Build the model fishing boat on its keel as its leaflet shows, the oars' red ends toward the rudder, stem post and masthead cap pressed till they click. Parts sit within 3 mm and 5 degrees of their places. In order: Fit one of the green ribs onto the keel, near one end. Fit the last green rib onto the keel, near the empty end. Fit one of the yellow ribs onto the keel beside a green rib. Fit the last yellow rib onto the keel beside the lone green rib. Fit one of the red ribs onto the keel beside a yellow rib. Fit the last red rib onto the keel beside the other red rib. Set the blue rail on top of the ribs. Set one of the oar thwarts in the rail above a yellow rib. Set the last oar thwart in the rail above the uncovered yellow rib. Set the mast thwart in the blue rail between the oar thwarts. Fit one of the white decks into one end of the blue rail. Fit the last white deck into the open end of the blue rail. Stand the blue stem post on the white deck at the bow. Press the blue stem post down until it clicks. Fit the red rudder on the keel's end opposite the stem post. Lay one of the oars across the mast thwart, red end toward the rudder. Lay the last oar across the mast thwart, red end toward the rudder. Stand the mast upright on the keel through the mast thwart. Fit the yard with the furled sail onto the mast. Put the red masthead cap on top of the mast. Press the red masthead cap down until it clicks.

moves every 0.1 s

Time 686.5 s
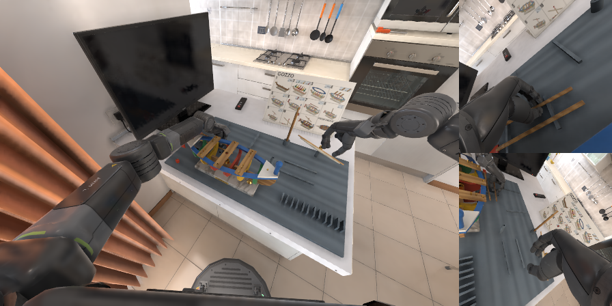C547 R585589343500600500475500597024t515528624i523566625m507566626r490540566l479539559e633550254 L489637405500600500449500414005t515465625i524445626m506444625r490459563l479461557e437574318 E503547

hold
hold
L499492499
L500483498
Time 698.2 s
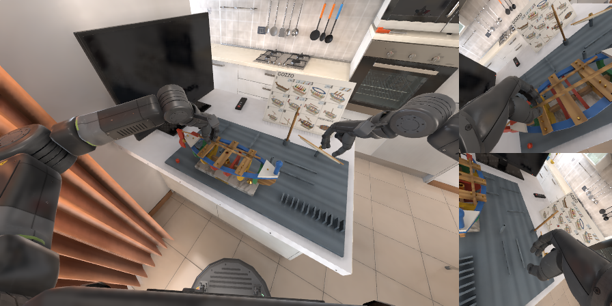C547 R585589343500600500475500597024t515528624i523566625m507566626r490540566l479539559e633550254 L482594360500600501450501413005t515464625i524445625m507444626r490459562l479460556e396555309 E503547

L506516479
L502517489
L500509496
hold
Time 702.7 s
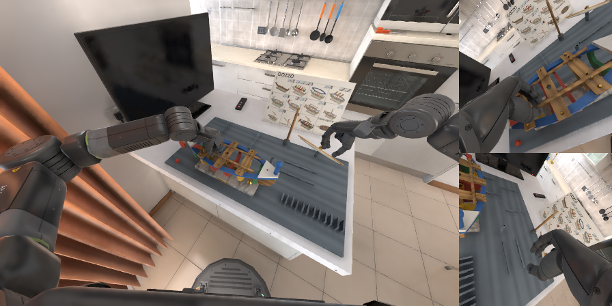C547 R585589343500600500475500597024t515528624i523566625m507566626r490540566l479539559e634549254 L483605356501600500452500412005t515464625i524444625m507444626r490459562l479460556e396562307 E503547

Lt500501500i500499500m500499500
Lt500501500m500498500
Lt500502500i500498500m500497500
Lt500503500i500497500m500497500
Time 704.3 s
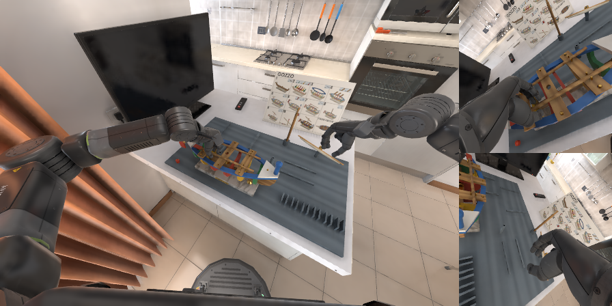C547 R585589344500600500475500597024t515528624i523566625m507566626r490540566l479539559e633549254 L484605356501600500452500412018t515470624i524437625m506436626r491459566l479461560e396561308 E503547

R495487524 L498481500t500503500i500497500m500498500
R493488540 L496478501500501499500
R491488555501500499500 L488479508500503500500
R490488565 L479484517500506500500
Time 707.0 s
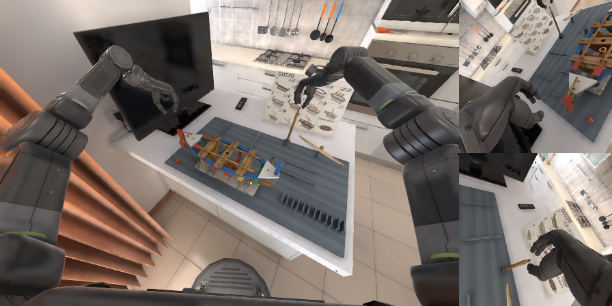C547 R578581405500600500475500597024t515528624i523566625m507566626r490540566l479539559e594545305 L436584398501600500416500446024t515473624i524434625m506434626r491459566l479461560e404550312 E503547

hold
hold
R500503498
R499508497
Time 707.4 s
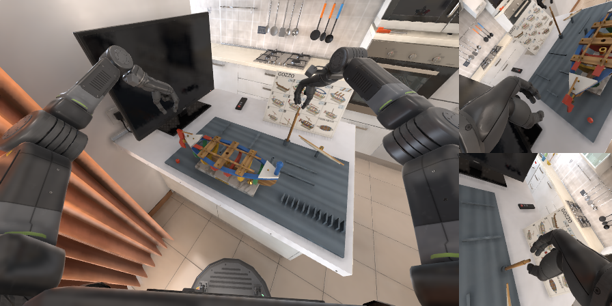C547 R578582405500600500475500597024t515528624i523566625m507566626r490540566l479539559e594545306 L436584398501600500416500446024t515473624i524434625m506434626r491459566l479461560e404550312 E503547

R500514497
R500516498
R501518499
R500517499
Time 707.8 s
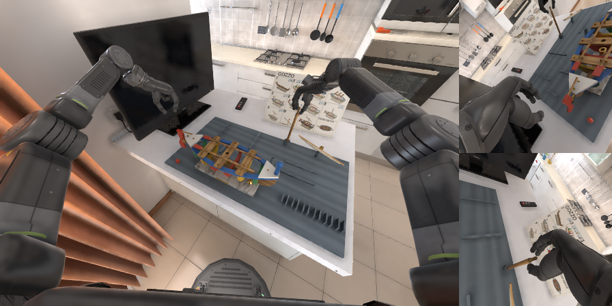C547 R578589405500600500475500597024t515528624i523566625m507566626r490540566l479539559e595549305 L436584398500600500416500446024t515473624i524434625m506434626r491459566l479461560e404550312 E503547

R500515498
R500512498
R501506498
hold
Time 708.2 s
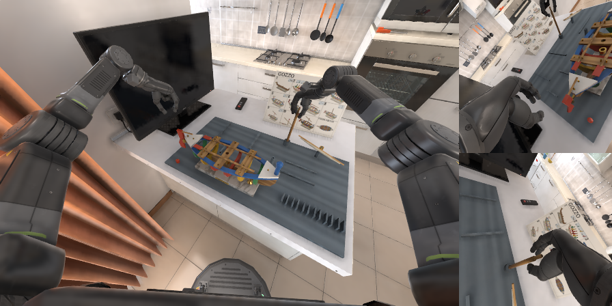C547 R578594405500600500475500597024t515528624i523566625m507566626r490540566l479539559e595551305 L436584398500600500416500446024t515473624i524434625m506434626r491459566l479461560e404550312 E503547

hold
Rt500503500i500498500m500497500
Rt500505500i500496500m500494500
Ri500496500
Rt500505500i500495500m500494500
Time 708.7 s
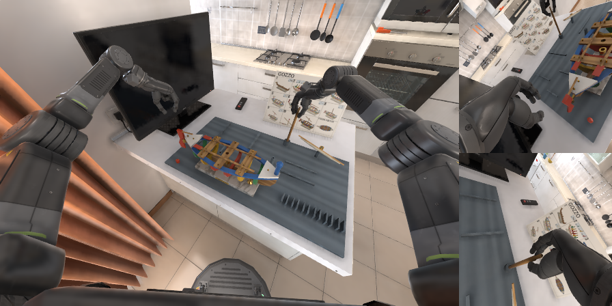C547 R578594405500600500475500597015t515532624i523562625m507561626r490540566l479539559e595552305 L436584398501600500416500446024t515473624i524434625m506434626r491459566l479461560e404550312 E503547

Rt500504500i500495500m500494500
Rt500504500i500495500m500494500
Rt500505500i500495500m500494500
Rt500505500i500495500m500494500
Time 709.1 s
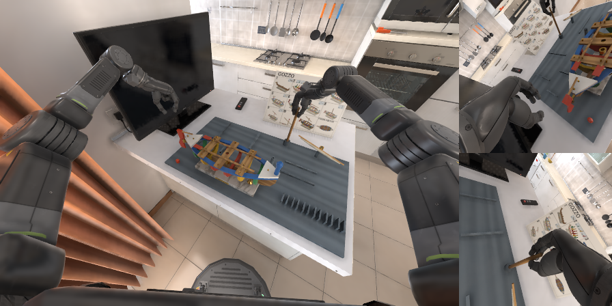C547 R578594405500600500475500597005t515536625i524557626m507554626r490540566l479539559e595552305 L436584398500600500416500446024t515473624i524434625m506434626r491459566l479461560e404550312 E503547

Rt501503499i500499499m500498499
Rt501505498i499498499r500500498l500500498
Ri499499499r500500497
Rr500500497l501500497
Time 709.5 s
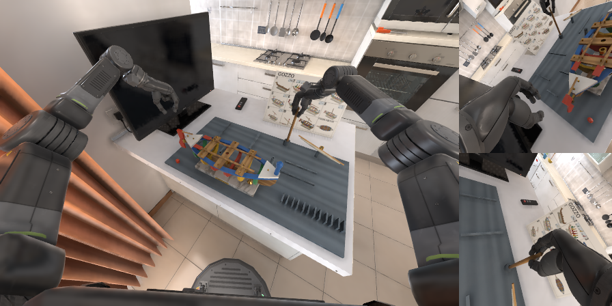C547 R578594405500600500475500597004t515537624i524558626m507554626r490540563l478539558e595552305 L436584398500600500416500446024t515473624i524434625m506434626r491459566l479461560e404550312 E503547

Rt500503499i500497499r500501497
hold
Rl500501499
hold
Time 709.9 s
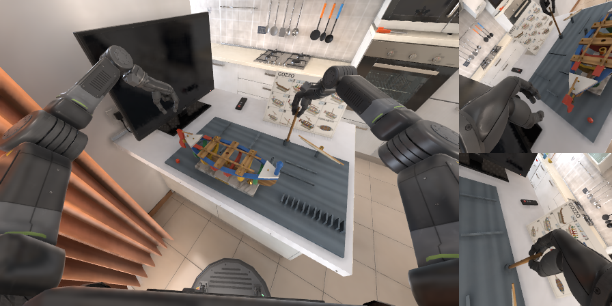C547 R578594405500600500475500597005t515536624i524557625m507554626r490541561l479540556e595552305 L436584398500600500416500446024t515473624i524434625m506434626r491459566l479461560e404550312 E503547

R500495498
R500488498
R499480498
R497474498
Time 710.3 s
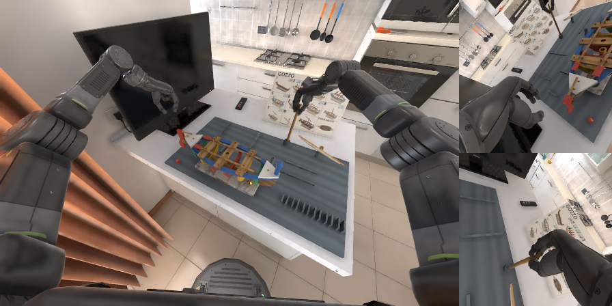C547 R578589405500600500475500597005t515536624i524557625m507554626r490541561l479540555e595550305 L436584398500600500416500446024t515473624i524434625m506434626r491459566l479461560e404550312 E503547

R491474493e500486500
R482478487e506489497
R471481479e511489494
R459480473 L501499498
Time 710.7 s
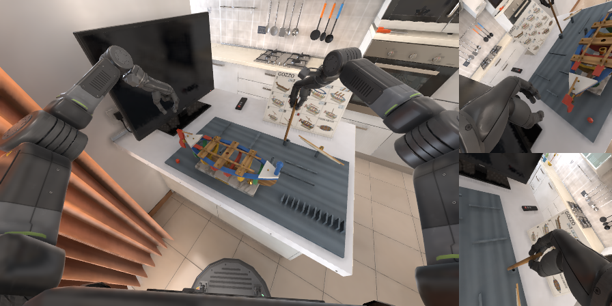C547 R569580399501600500475500597004t515536624i524557625m507554626r490541561l479540555e598545303 L436584398500600500416500446024t515473624i524434625m506434626r491459566l479461560e404550312 E503547

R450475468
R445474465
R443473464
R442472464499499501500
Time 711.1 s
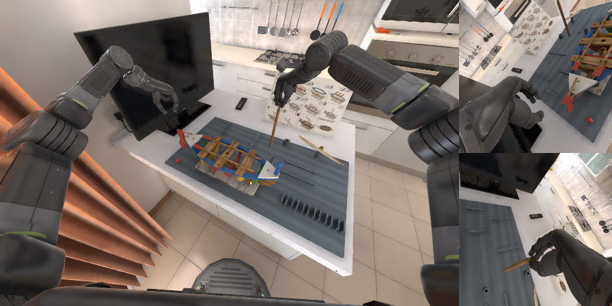C547 R546570386501600501475499597001t515538624i524556625m507553625r490541561l479540555e600540301 L436584398501600500416500446024t515473624i524434625m506434626r491459566l479461560e404550312 E503547

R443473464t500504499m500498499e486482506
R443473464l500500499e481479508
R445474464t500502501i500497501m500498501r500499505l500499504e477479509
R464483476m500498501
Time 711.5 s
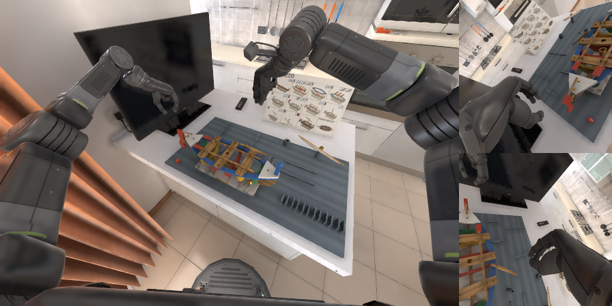C547 R523560372500600500474500597000t515541624i524554626m507552626r490540564l479539557e594532304 L436584398501600500416500446024t515473624i524434625m506434626r491459566l479461560e404550312 E503547

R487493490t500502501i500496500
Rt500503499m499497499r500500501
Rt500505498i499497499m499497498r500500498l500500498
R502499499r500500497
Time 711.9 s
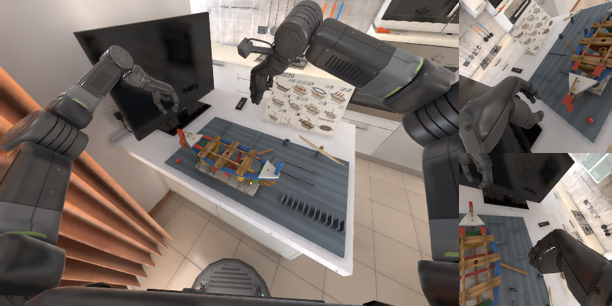C547 R522559372500600500474500597000t515542624i524551625m506550625r490540565l478539558e592531305 L436584398501600500416500446024t515473624i524434625m506434626r491459566l479461560e404550313 E503547

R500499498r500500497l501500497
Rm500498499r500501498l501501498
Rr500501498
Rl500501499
